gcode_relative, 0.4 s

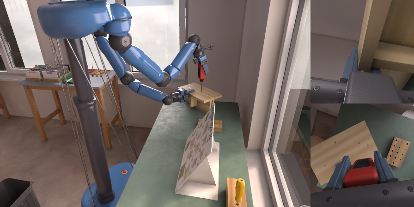R 658 -137 1130, 35 -7 -93, -18 -98 1, 46. L 646 -16 933, 100 8 -1, -1 0 -100, 19. Base. Camera -248 -1307 1648, 37 81 -46, 90 -44 -6

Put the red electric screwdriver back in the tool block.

T1 G91 G1 X-1.8 Y-101.5 Z-6.6 A0.0 B-0.1 C-15.1 S36.1
T2 G91 G1 X0.0 Y0.0 Z0.0 A0.0 B0.0 C0.0 S0.0
